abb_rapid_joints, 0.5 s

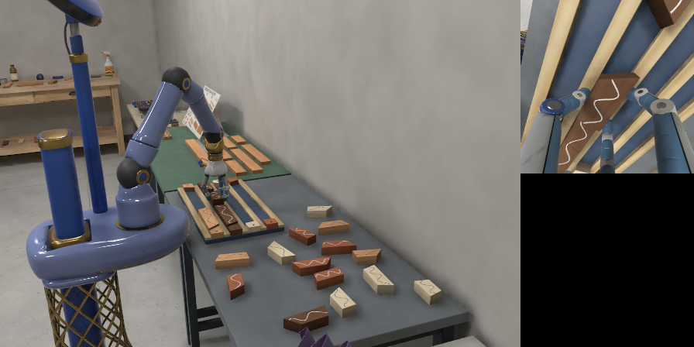R joints -24 30 15 114 -13 38 48, 394 249 69, -1 -1 -100, 100 -1 -1, 59, tips 0 -37 151, 33 20 150, -33 19 151. Torso joints 583. Base. Camera -66 -1655 807, 30 90 -32, 94 -33 -3
MoveAbsJ [-24.2,30.1,15.2,114.3,-12.6,37.6,48.2], vmax, fine, tool0;
g_MoveTo 59.3;
Set_thumb [0.0,-36.9,151.2];
Set_index [32.6,19.8,150.1];
Set_middle [-32.7,19.4,150.6];
Set_torso [582.7];
Set_base [0.0,0.0,0.0];

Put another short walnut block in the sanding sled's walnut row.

MoveAbsJ [-21.3,30.5,16.7,116.0,-14.0,35.5,47.9], vmax, fine, tool0;
g_MoveTo 44.4;
Set_thumb [0.0,-31.5,150.4];
Set_index [31.5,16.8,149.9];
Set_middle [-31.1,16.2,150.2];
Set_base [0.0,0.1,0.0];
